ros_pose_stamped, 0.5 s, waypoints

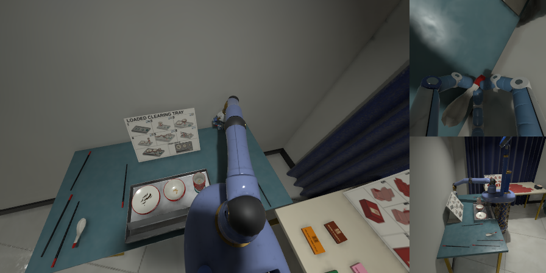R 704 -130 822, 11 31 -94, 99 -1 11, 12, tips 0 -18 132, 11 7 131, -10 7 132. Base. Camera 14 134 1602, 61 -14 -78, -23 -97 0
pose: {position: {x: 0.7036, y: -0.1296, z: 0.8224}, orientation: {x: -0.696, y: -0.698, z: -0.151, w: 0.071}}
gripper: {position: 0.0123}
thumb: {thumb_x: 0.0000, thumb_y: -0.0176, thumb_z: 0.1322}
index: {index_x: 0.0105, index_y: 0.0066, index_z: 0.1313}
middle: {middle_x: -0.0105, middle_y: 0.0067, middle_z: 0.1317}
base: {forward: 0.0000, left: 0.0000, turn_left: 0.000}

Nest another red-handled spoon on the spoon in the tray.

pose: {position: {x: 0.6384, y: -0.1752, z: 0.8808}, orientation: {x: -0.694, y: -0.700, z: -0.149, w: 0.084}}
gripper: {position: 0.0084}
thumb: {thumb_x: 0.0000, thumb_y: -0.0150, thumb_z: 0.1307}
index: {index_x: 0.0101, index_y: 0.0048, index_z: 0.1310}
middle: {middle_x: -0.0093, middle_y: 0.0041, middle_z: 0.1306}
